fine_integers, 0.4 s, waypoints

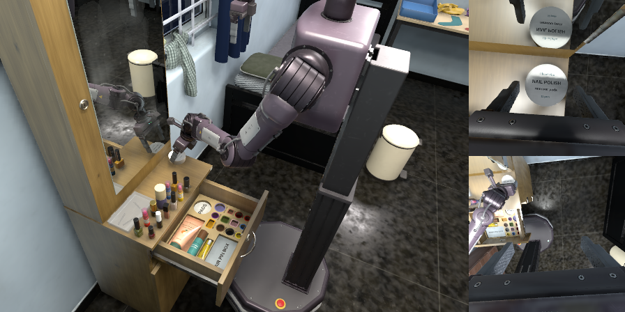R 391 -210 1241, 0 0 -100, 0 -100 0, 110. L 541 0 756, 37 0 -93, 0 -100 0, 88. Base. Camera -35 886 1730, 25 -69 -68, -91 -41 8
39148,-21001,124142,-31406,7,33,11000,54070,-42,75630,-30805,7,-5931,8821,0,0,0

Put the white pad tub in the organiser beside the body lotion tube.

39170,-21013,124126,-31420,10,18,11000,54942,129,73770,-30905,-26,-6007,8821,7,0,-1
